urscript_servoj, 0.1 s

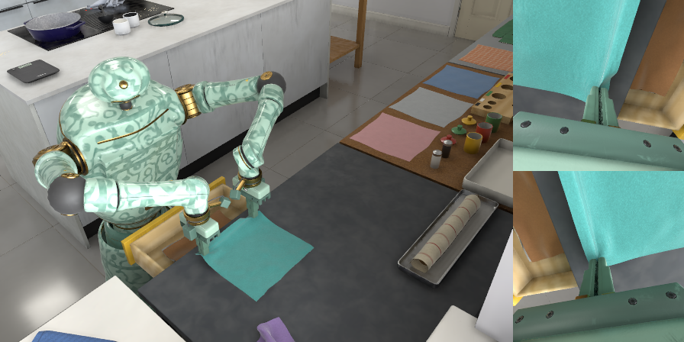R joints 130 19 -116 97 -96 83 -44, 542 -71 816, 0 -1 -100, 100 2 0, 2. L joints 129 31 -114 104 -101 86 -47, 540 131 815, 0 -1 -100, -100 -1 0, 2. Torso joints 144. Base. Camera 1297 -563 1734, -58 55 -60, 72 69 -6
servoj([2.2679, 0.3311, -2.0226, 1.7007, -1.6693, 1.4514, -0.7717]) # right
rq_move(250) # right
servoj([2.2473, 0.5331, -1.9982, 1.8120, -1.7683, 1.4980, -0.8130]) # left
rq_move(249) # left
set_torso([0.144])
set_base([0.000, 0.000, 0.0000])

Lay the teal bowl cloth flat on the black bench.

servoj([2.2522, 0.3301, -2.0311, 1.7094, -1.6819, 1.4370, -0.7538]) # right
rq_move(243) # right
servoj([2.2309, 0.5327, -2.0053, 1.8138, -1.7798, 1.4860, -0.8009]) # left
rq_move(242) # left
set_base([0.000, 0.000, -0.0003])
